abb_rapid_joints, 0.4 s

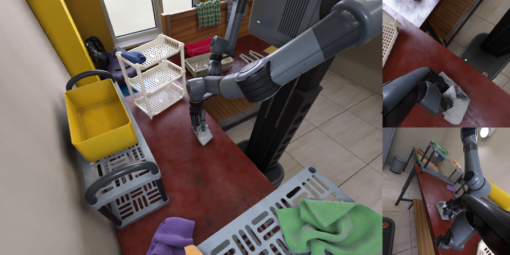R joints -60 64 -22 124 -22 13 33, 187 -224 132, 16 20 -97, 63 74 26, 52, tips 17 13 124, 27 81 125, 6 81 125, -16 81 121. L joints 64 2 -109 78 64 -63 0, 350 -78 43, 14 67 -73, 15 72 68, 9, tips 17 -33 123, 25 -59 125, 6 -58 125, -13 -57 122. Torso joints 800. Base. Camera 666 444 743, -29 -59 -75, -88 47 -3
T_ROB_R: MoveAbsJ [-60.3,64.3,-22.2,123.5,-22.5,13.3,32.6], vmax, fine, tool0;
T_ROB_R: g_MoveTo 51.7;
T_ROB_R: Set_thumb [16.7,12.9,123.5];
T_ROB_R: Set_index [26.6,80.8,125.0];
T_ROB_R: Set_middle [5.6,81.4,124.7];
T_ROB_R: Set_ring [-15.6,80.8,121.4];
T_ROB_L: MoveAbsJ [64.1,1.6,-109.1,77.6,63.8,-63.4,0.2], vmax, fine, tool0;
T_ROB_L: g_MoveTo 8.8;
T_ROB_L: Set_thumb [17.0,-33.3,123.4];
T_ROB_L: Set_index [24.6,-59.1,125.2];
T_ROB_L: Set_middle [5.6,-58.1,125.2];
T_ROB_L: Set_ring [-13.4,-56.9,122.5];
Set_torso [799.7];
Set_base [0.0,0.0,0.0];

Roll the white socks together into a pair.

T_ROB_R: MoveAbsJ [-60.3,64.3,-22.2,123.6,-22.5,13.2,32.6], vmax, fine, tool0;
T_ROB_R: g_MoveTo 52.1;
T_ROB_R: Set_thumb [16.4,12.5,123.7];
T_ROB_R: Set_index [26.4,81.0,125.0];
T_ROB_R: Set_middle [5.6,81.4,123.9];
T_ROB_R: Set_ring [-15.9,80.8,121.7];
T_ROB_L: MoveAbsJ [61.2,13.0,-106.2,87.5,58.4,-49.0,-1.7], vmax, fine, tool0;
T_ROB_L: g_MoveTo 61.8;
T_ROB_L: Set_thumb [17.0,-7.2,124.0];
T_ROB_L: Set_index [27.5,-86.5,124.8];
T_ROB_L: Set_middle [5.6,-86.0,125.0];
T_ROB_L: Set_ring [-16.2,-86.1,120.6];
Set_base [0.0,0.1,0.0];
